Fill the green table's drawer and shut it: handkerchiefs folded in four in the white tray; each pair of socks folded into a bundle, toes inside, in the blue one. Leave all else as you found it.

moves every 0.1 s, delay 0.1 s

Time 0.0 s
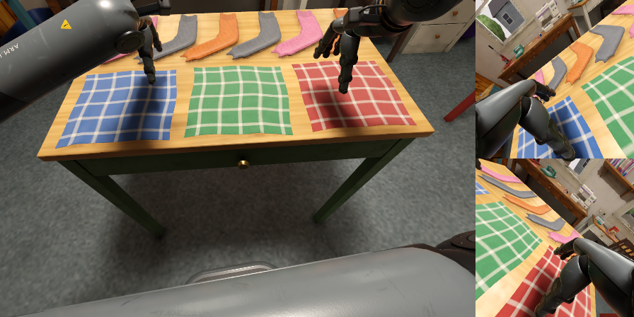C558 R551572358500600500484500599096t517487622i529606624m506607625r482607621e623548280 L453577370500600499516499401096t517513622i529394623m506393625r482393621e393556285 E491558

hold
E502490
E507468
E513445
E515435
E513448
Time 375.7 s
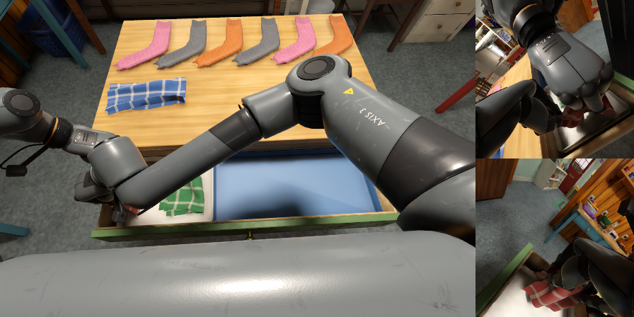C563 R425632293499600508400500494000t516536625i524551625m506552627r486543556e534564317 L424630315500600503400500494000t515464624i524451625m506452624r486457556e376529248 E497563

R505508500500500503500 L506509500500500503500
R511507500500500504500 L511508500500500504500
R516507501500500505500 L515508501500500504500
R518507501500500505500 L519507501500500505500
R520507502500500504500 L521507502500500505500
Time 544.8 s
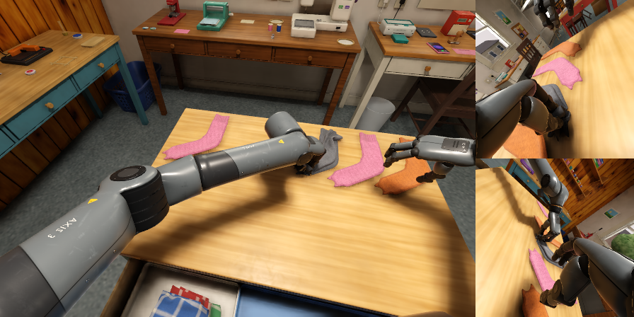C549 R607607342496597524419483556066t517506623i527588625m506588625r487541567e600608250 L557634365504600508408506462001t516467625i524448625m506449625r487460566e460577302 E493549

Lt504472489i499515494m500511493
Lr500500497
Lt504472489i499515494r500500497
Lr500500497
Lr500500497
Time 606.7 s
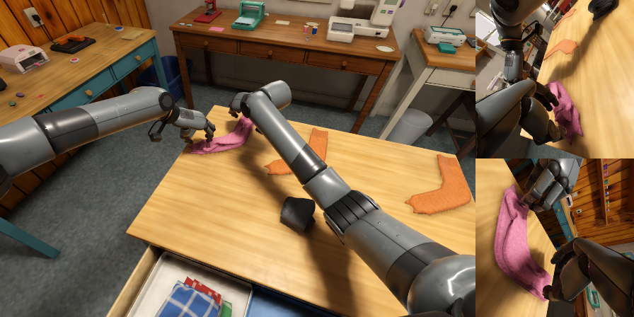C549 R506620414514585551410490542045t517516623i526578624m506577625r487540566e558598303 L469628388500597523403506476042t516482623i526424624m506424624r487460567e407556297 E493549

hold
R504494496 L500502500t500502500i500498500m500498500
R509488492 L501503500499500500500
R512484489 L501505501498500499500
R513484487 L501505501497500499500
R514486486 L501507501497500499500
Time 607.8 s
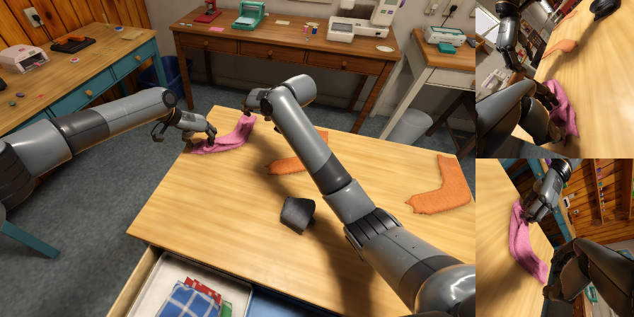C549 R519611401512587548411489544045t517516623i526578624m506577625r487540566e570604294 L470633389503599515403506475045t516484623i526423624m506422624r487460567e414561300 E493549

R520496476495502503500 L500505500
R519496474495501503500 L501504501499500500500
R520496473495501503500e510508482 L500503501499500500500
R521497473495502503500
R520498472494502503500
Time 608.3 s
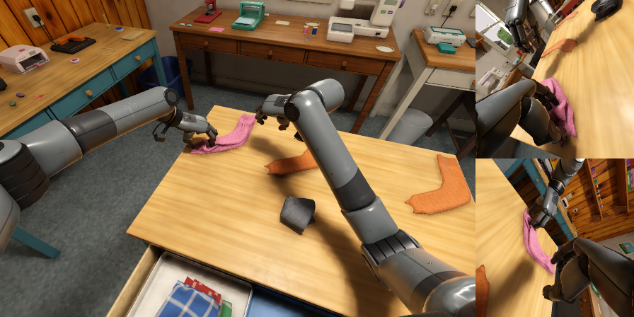C549 R528609388509591541413487547045t517516623i526578624m506577625r487540566e576608286 L470635390503599512403506475046t517484623i526423624m506422624r487460567e416562301 E493549

R520498471494502503500 Li500499500
R520498470495502503500 Lt501500501i500499501
R520499470495502503500
R520499470495502503500
R519499470495502503500 Li500499500
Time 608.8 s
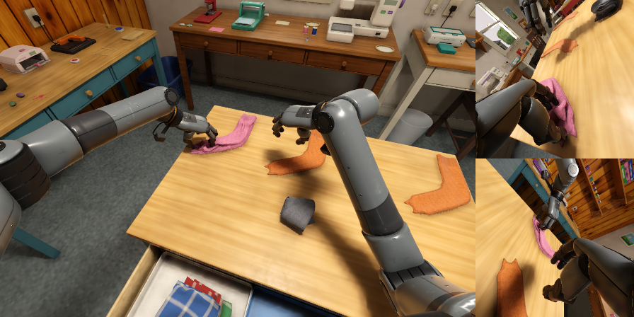C549 R539608372505594533415487551045t517516623i526578624m506577625r487540566e582612275 L470635390503599512403506475046t517484624i526422625m506422624r487460567e416562301 E493549

R518499471495501503500e505506478
R517500471495501503500
R516500472495501503500
R515500473496502503500
R514500474496502502500 Lt500500499
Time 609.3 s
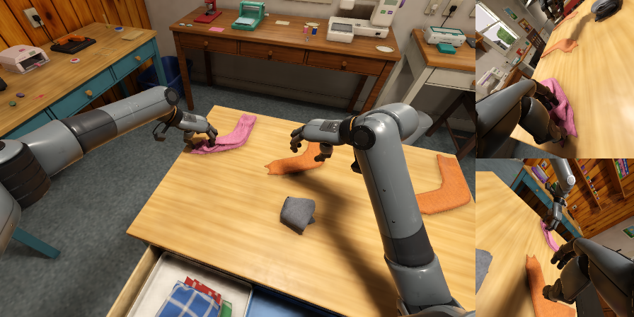C549 R549607356500597525417486555045t517516623i526578624m506577625r487540566e586615262 L471635390503599512403506475046t517484624i526422625m506422624r487460567e416562301 E493549

R513500476496501502500
R511500479497501502500
R510501482497501502500
R506500490 Li500500499
R501500497
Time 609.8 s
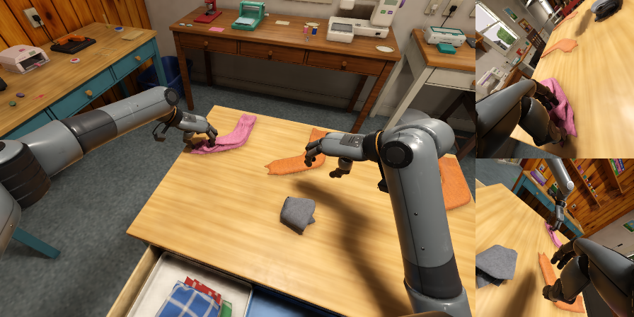C549 R556607342497598520420486558045t517516623i526578624m506577625r487540566e587616250 L470635390503599512403506475046t517485623i526422625m506422624r487460567e416562301 E493549

hold
Lt500500501
Lt500498500i500502500m500503500
L502503500t500495500i500504500m500505500
L504503501t500495500i500504501
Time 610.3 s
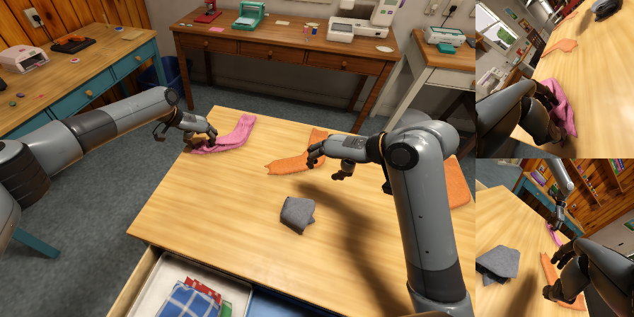C549 R556607342497598519419486558045t517516623i526578624m506577625r487540566e587616250 L471635390503599512403506475044t516484623i526423624m506425624r487460567e416562301 E493549

L505503502i500504500m500505500
L505503501t501495500i500504500m500505500
L504503501i500504500m500505500
L504503501t501495500i500503500m500505500
R501500500 L505503501i500503500m500505500e504499502
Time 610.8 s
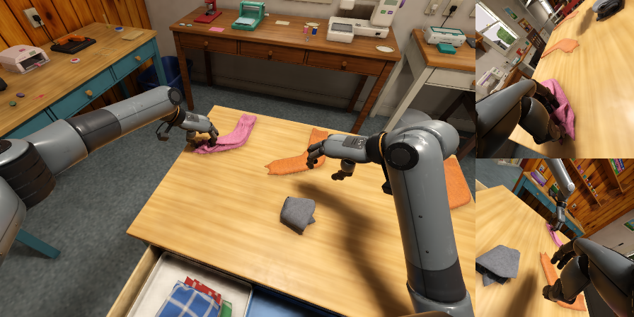C549 R556607342497598519419486558045t517516623i526578624m506577625r487540566e587616250 L473635390503599512403506475033t516480623i526430624m506432624r487460567e418562302 E493549

L505503501t500495500i500504500m500505500e504499502
L504503501t500495500m500505500e503500501
L504503500t501495500i500503501m500505500
L503503501t501494500i500503501m500505500
R499500501 Lt501494500i500503501m500505500
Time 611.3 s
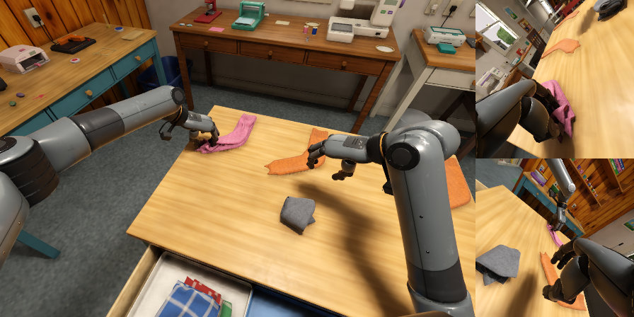C549 R556607342497598519419486558045t517516623i526578624m506577625r487540566e587616250 L475635391503599512403506475022t516476624i525436624m506440625r487460567e419562303 E493549

L501503500t501494500i500504500m500505500
Lt500494500i500505500m500505500
L500504500t500494500i500505500m500505500
Lt500494500i500505500m500505500
Lt500494500i499506500m500506500
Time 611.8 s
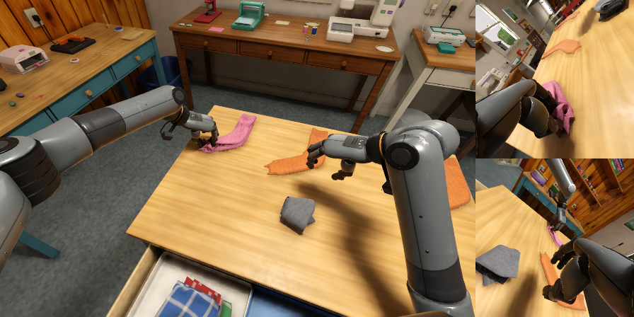C549 R556607342497598519419486558045t517516623i526578624m506577625r487540566e587616250 L475635391504599512403507475008t516468624i524442625m506447625r487460567e420562303 E493549

Lt500493500i499506500m500506500
Lt500492499
Lt501494499i500503499m500503499
Lt502485496i499508497m500508496r500500499
Lt503477492i499512495m500513493r500500497
Lt504471488i499515494m500516491
Lr500500497
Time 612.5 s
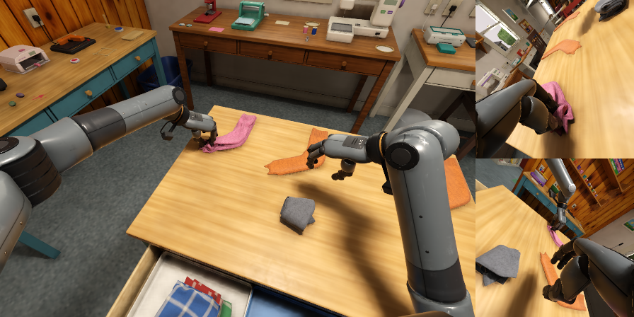C549 R556607342497598519419486558045t517516623i526578624m506577625r487540566e587616250 L475635391504599512403507475001t516466625i524447625m506449626r487460565e419562303 E493549

Lr500500497
hold
Lr500500497
L498504499r500500497
L498501499
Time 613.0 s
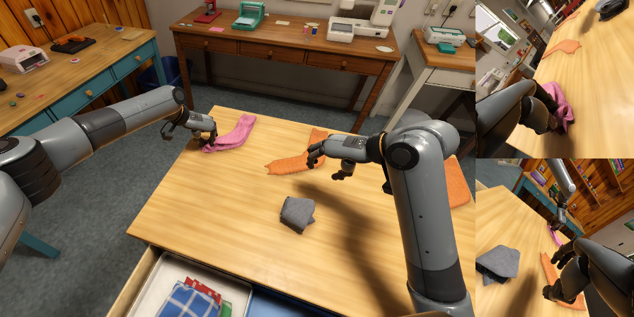C549 R556607342497598519419486558045t517516623i526578624m506577625r487540566e587616250 L475635391504599512403507475000t516465624i524448625m506449626r487460560e419562303 E493549

L499497499r500499497
L500492498
R500500500 L501488497
L501486497r500499499
R501500500 L502486498
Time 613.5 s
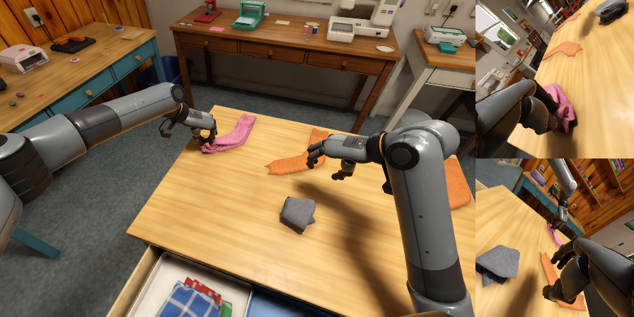C549 R556607342497598519419486558045t517516623i526578624m506577625r487540566e587615250 L476630390503599512403506475000t516465624i524448625m506449626r487458557e417559302 E493549

L502486499
L502486498r500499500
L501488498
L501491498
L500495499
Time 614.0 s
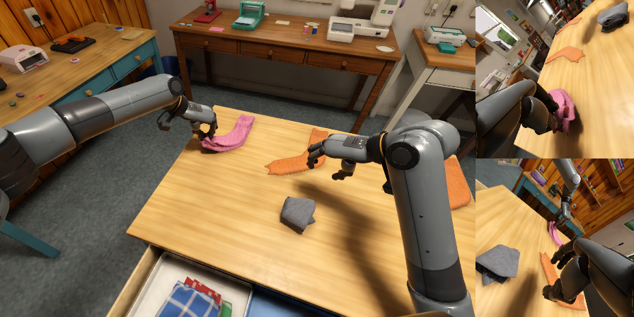C549 R556607342497598519419486558045t517516623i526578624m506577625r487540566e587615250 L476624389503599512403506475000t516465624i524448625m506449626r486457557e414556301 E493549

hold
R499500500 L499500500
hold
hold
Le499506498
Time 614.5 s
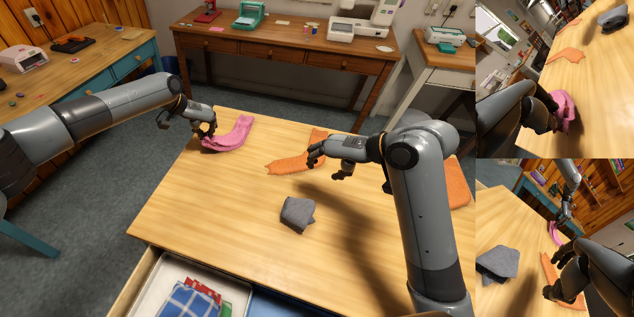C549 R556607342497598519419486558045t517516623i526578624m506577625r487540566e587615250 L476623389503599512403506475000t516465624i524448625m506449626r486457557e414556301 E493549

L500499500e499517496
Le501525495
Le503528494
Le505528494
Le508527495
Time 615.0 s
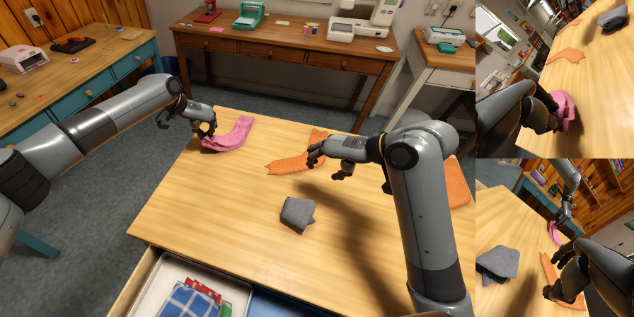C549 R556608342497598519419486558045t517516623i526578624m506577625r487540566e587615250 L476623389504599512403506475000t516465624i524448625m506449626r486457557e415565299 E493549

Le511527495
L500499501e515526495
L500499500e515523495
L501498495500499501500e507516494
L503495490499497502500e497510493
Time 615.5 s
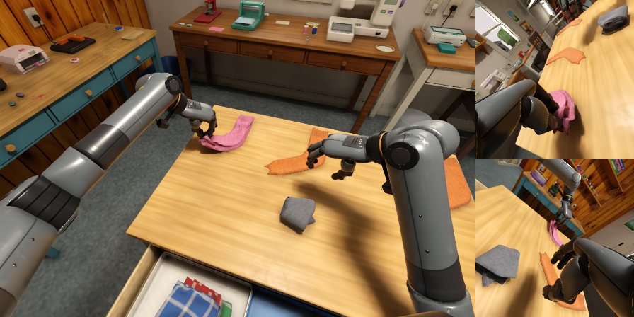C549 R556607342497598519419486558045t517516623i526578624m506577625r487540566e587615250 L476623388503599511404506474000t516465624i524448625m506449626r486457557e421581296 E493549

L504493486498495502500e491505493
L505493483497494502500e490505493
L505492482497494503500
L505492481496494503500
L504492479496493503500
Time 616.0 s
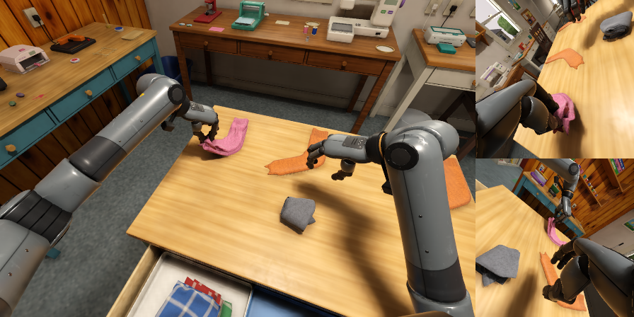C549 R556608342497598519419486558045t517516623i526578624m506577625r487540566e587615250 L478619380498600507406501465000t516465624i524448625m506449626r486457557e417583293 E493549

L503494478496493503500
L501496477496494503500
L499496476496494503500
L498498474497495502500
L497498473497496502500
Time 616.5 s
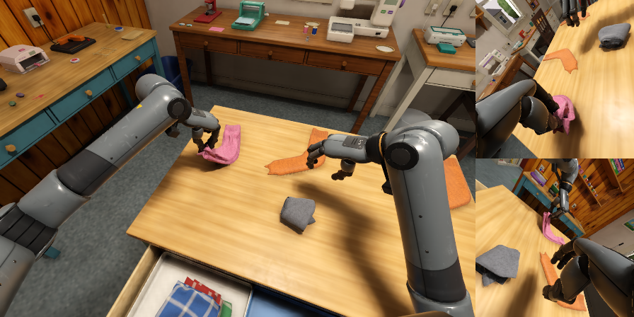C549 R556607342497598519419486558045t517516623i526578624m506577625r487540566e587615250 L479616368493600500411493454000t516465624i524448625m506449626r486457557e411585288 E493549

L496498472497496503500
L496498472497496503500
L496499471497497502500
L495499471497497502500
L495499471497496503500
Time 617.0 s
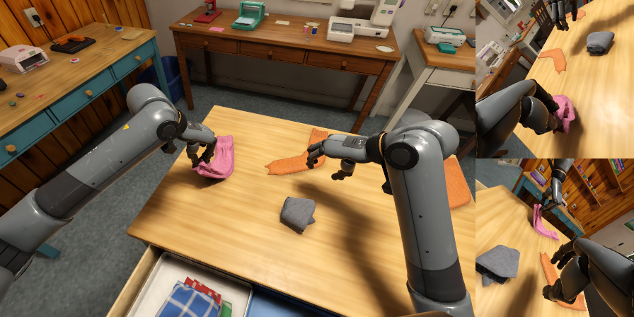C549 R556607342497598519419486558045t517516623i526578624m506577625r487540566e587615250 L476615351488599494416487448000t516465624i524449625m506449626r486457557e403588278 E493549

L495499471497496503500
L495500472497497502500
L496500472497498502500
L495500473498499502500
L495499474498500502500
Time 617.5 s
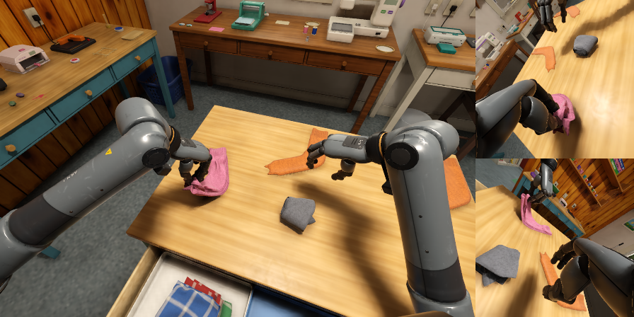C549 R556607342497598519419486558045t517516623i526578624m506577625r487540566e587615250 L474615336485598490419482444000t516465624i524449625m506449626r486457557e398590271 E493549

L496499475498500502500
L496500476498499502500
L496500477
L496500478499500501500
L497500480499500502500
